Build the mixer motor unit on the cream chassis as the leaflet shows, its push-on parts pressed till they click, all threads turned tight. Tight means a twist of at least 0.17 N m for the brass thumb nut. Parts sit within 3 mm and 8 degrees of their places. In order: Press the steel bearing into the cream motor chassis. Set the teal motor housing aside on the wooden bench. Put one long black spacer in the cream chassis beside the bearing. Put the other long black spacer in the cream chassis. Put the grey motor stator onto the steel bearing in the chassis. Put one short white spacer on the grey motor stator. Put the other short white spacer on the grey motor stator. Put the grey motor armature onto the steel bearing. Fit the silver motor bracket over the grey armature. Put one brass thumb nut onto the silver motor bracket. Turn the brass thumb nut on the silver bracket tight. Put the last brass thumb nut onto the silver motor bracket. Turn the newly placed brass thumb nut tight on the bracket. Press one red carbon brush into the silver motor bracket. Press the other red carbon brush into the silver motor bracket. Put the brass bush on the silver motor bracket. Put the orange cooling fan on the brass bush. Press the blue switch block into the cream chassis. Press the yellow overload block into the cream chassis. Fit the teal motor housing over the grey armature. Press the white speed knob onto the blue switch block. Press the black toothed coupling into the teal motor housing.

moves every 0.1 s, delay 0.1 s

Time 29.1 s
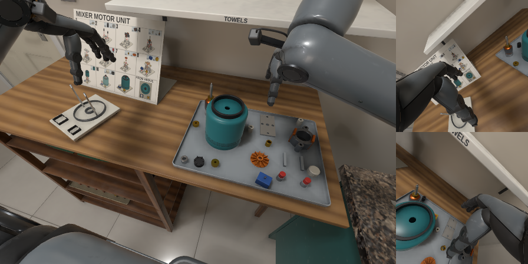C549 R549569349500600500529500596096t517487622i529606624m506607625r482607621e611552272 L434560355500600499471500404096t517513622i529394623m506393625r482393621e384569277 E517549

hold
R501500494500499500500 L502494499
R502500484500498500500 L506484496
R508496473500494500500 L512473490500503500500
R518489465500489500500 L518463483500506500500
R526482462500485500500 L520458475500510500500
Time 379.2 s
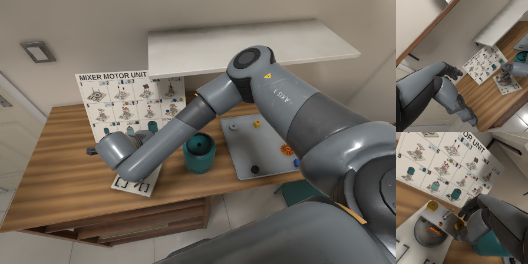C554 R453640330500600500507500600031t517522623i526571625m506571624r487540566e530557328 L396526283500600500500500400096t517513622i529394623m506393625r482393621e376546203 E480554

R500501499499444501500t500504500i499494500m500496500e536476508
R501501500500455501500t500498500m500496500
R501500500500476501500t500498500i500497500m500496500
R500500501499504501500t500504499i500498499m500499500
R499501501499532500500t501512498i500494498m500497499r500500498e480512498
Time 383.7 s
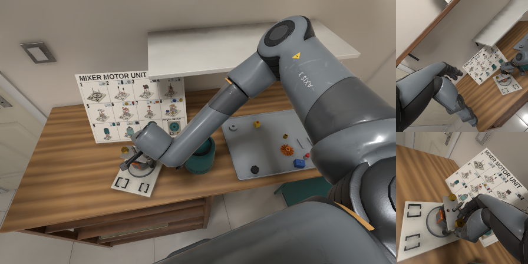C554 R454641329500600500439499579019t517529623i525565625m506564624r487540565e544546332 L396527283500600500500500400096t517513622i529394623m506393625r482393621e376546203 E480554

Rt501514496i499490497m500495498r500500497
R499500501500500500500t501512497i499492498m500496499r500500497
Rt501507499i500495499m500498500r500500498
Rt501503499i500498500m500499500r500500501
Rt500500499i500501500m500501500r500500502
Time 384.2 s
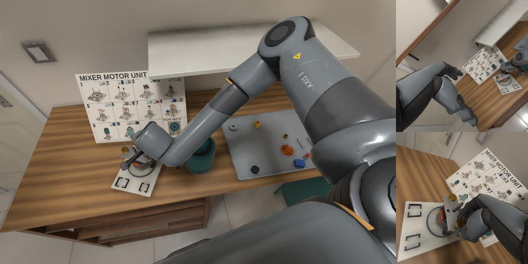C554 R453641329500600500439500579017t516529623i525564625m506562623r487540561e544546332 L396527283500600500500500400096t517513622i529394623m506393625r482393621e376546203 E480554

Rt500500499i500501500m500502500
R500500500t500499500i500502500m500503500
Rt500499500i500503500m500503500
Rt500496500i501506500m500506500r500500501
Rt500493501i501506500m500507501r500500502
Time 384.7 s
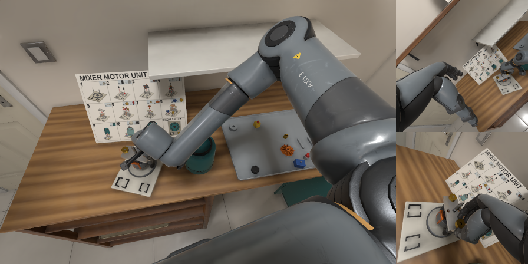C554 R454641329500600500439500579023t516526623i525567625m506565623r487540563e545546332 L396527283500600500500500400096t517513622i529394623m506393625r482393621e377546203 E480554

Rt501495501m500506501r500500502
Rm500504501r500500502
Ri500501500
Rr500500501
Rm500501500r500500501
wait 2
Re503506501
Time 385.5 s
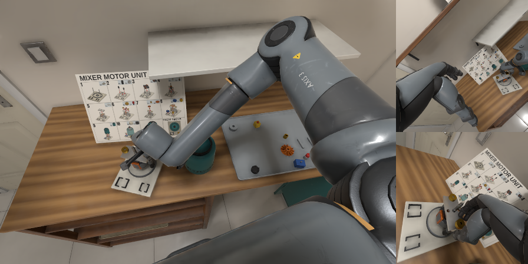C554 R454641329500600500439500579035t517521624i526573625m506573624r487540567e544546332 L396527283500600500500500400096t517513622i529394623m506393625r482393621e377546203 E480554

Re511518500
R500500500e517530499
Re518534497
Re517535495
R500500499500500500500e516535493
